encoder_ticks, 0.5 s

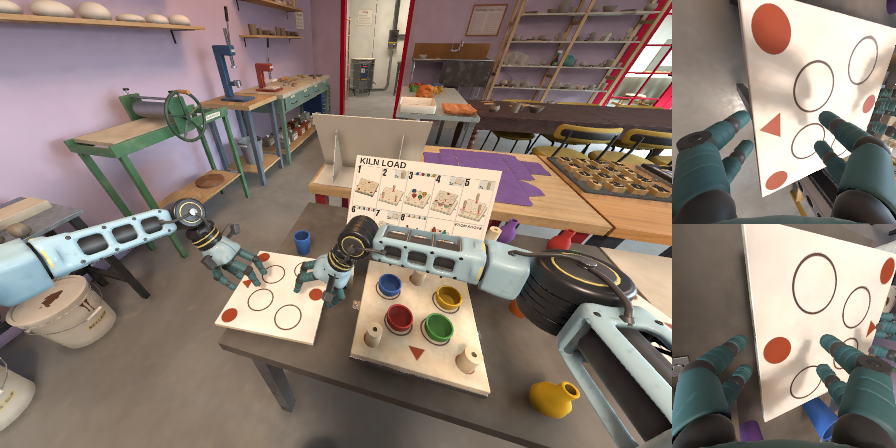R joints 82 16 -93 88 -91 60 165, 470 90 58, 4 43 -90, 9 90 43, 75, tips 19 -46 131, 19 45 131, -19 45 131, -19 -45 131. L joints 92 64 -104 88 -63 71 -79, 488 280 58, -5 -44 -90, -9 -89 44, 71, tips 19 44 131, 19 -43 131, -19 -43 131, -19 43 131. Torso joints 620. Base. Camera 139 10 551, 77 7 -63, 9 -100 0
2983,2232,992,3044,1014,2726,3927,75,19,-46,131,19,45,131,-19,45,131,-19,-45,131,3089,2777,862,3053,1335,2854,1145,71,19,44,131,19,-43,131,-19,-43,131,-19,43,131,620,0,0,2048

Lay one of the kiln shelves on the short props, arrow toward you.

2958,2191,977,2996,996,2702,3922,71,19,-44,131,19,44,131,-19,43,131,-19,-43,131,3089,2755,816,3063,1339,2797,1152,72,19,44,131,19,-44,131,-19,-44,131,-19,43,131,619,0,0,2048
